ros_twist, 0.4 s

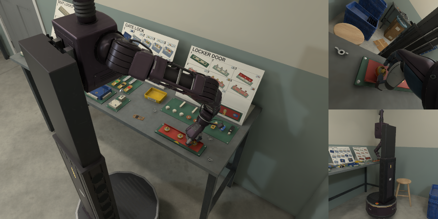R 335 -271 826, 0 0 -100, -99 15 0, 17, tips 14 19 90, 14 60 91, 6 36 62, -8 34 55, -18 33 50. Base. Camera -311 -772 1803, 49 54 -68, 74 -67 0

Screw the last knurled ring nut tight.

twist: {linear: {x: -0.003, y: -0.003, z: -0.007}, angular: {x: 0.01, y: 0.01, z: 2.00}}
gripper: {position: 0.017}
thumb: {thumb_x: 0.000, thumb_y: 0.000, thumb_z: 0.000}
index: {index_x: 0.000, index_y: 0.000, index_z: 0.000}
middle: {middle_x: 0.000, middle_y: 0.000, middle_z: 0.000}
ring: {ring_x: 0.000, ring_y: 0.000, ring_z: 0.000}
little: {little_x: 0.000, little_y: 0.000, little_z: 0.000}
cmd_vel: {linear: {x: 0.000, y: 0.000}, angular: {z: 0.000}}
